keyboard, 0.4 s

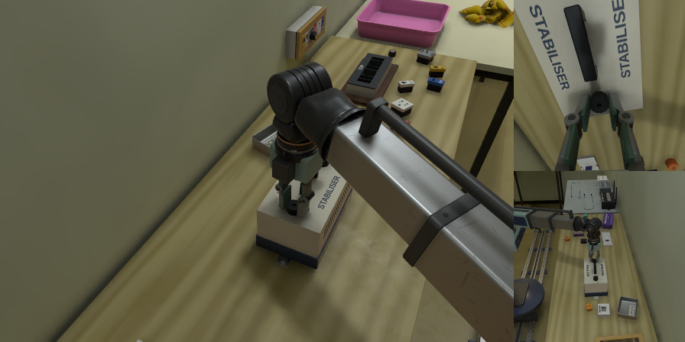R 53 518 490, 0 100 0, 80 0 -60, 25. Camera 639, -2 67 75, 100 3 0

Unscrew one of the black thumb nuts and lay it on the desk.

> r1 q41 x25
